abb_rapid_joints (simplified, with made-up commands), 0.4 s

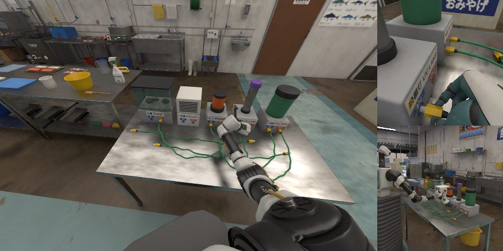R joints 25 29 62 -22 -76 128, 491 -618 46, 47 -31 -83, -54 -84 0, 6, tips 13 33 124, 16 61 125, 7 45 62, -10 43 56, -22 42 51. Torso joints 354. Base. Head -24 42. Camera 82 -39 659, 66 -30 -69, -41 -91 1
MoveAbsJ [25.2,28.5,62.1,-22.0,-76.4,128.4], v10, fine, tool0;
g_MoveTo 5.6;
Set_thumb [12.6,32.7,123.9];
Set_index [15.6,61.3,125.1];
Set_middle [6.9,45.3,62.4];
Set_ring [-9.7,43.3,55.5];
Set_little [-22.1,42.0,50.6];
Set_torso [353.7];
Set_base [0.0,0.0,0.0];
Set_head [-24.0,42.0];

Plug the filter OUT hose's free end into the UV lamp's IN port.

MoveAbsJ [27.0,28.2,59.7,-22.7,-75.1,128.3], v30, fine, tool0;
g_MoveTo 0.0;
Set_thumb [18.2,53.1,116.8];
Set_index [18.4,42.3,118.0];
Set_middle [6.9,45.4,62.4];
Set_ring [-9.8,43.6,55.4];
Set_little [-21.8,42.0,50.5];
Set_base [0.1,0.0,0.0];
Set_head [-23.9,42.0];
